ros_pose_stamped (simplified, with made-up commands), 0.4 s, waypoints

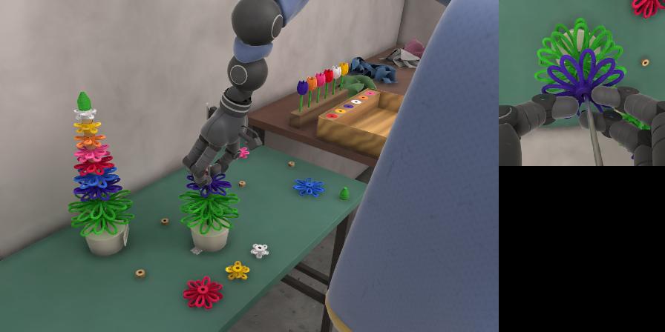R 581 87 176, 27 18 -94, -22 97 12, 7, tips 0 -15 159, 15 20 161, -15 8 158. Camera -119 553 674, 67 -56 -49, -63 -78 3
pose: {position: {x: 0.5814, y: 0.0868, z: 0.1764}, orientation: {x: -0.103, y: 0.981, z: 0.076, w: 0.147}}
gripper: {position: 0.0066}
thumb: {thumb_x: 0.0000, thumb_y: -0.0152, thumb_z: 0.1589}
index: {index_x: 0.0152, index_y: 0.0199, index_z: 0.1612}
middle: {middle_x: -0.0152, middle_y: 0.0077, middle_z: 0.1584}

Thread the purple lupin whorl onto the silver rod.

pose: {position: {x: 0.5814, y: 0.0869, z: 0.1704}, orientation: {x: -0.100, y: 0.980, z: 0.075, w: 0.152}}
gripper: {position: 0.0000}
thumb: {thumb_x: 0.0000, thumb_y: -0.0122, thumb_z: 0.1569}
index: {index_x: 0.0152, index_y: 0.0130, index_z: 0.1581}
middle: {middle_x: -0.0152, middle_y: 0.0071, middle_z: 0.1581}
